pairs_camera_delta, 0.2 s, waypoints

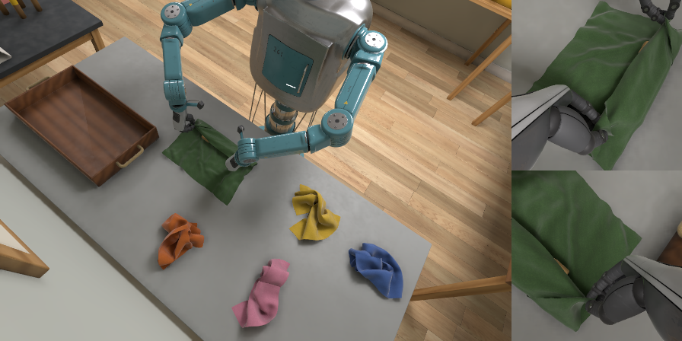R -264 -194 1154, 28 -7 96, -53 82 21, 0, tips 16 43 122, 21 56 124, 5 57 123. L -54 -41 1103, 31 -10 95, 80 -52 -32, 0, tips 15 -42 122, 21 -55 124, 4 -55 123. Base. Camera 1792, 12 -47 -87

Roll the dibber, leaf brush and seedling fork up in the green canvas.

R: position x=-4 y=+4 z=-2 rotation rx=+0.4 ry=+0.3 rz=-0.1 grip=+1 thumb thumb_x=+1 thumb_y=+5 thumb_z=-2 index index_x=+0 index_y=-5 index_z=-2 middle middle_x=+0 middle_y=-1 middle_z=+0 | L: position x=-2 y=+3 z=-2 rotation rx=+0.1 ry=+0.6 rz=-0.3 thumb thumb_x=+1 thumb_y=-7 thumb_z=-3 index index_x=+0 index_y=+6 index_z=-2 middle middle_x=+0 middle_y=+0 middle_z=+0 | base forward=+0 left=+0 turn_left=+0.0
